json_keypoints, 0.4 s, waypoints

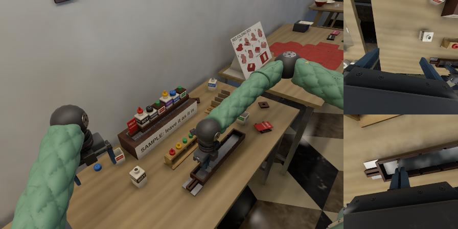R 601 132 64, 3 1 -100, 16 -99 0, 3. L 710 511 265, 0 0 -100, 0 -100 0, 110. Camera 216 522 807, 64 -42 -64, -60 -79 -9
{"right": {"points": [596.7, 130.9, 183.9, 598.8, 142.9, 64.0, 602.5, 120.3, 64.0]}, "left": {"points": [710.6, 511.1, 385.2, 710.4, 446.0, 265.3, 710.3, 576.0, 265.2]}}

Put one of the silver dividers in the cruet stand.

{"right": {"points": [601.7, 131.9, 173.5, 599.8, 141.5, 53.5, 603.0, 121.8, 53.6]}, "left": {"points": [710.9, 510.9, 386.1, 710.9, 445.9, 266.1, 710.7, 575.9, 266.0]}}
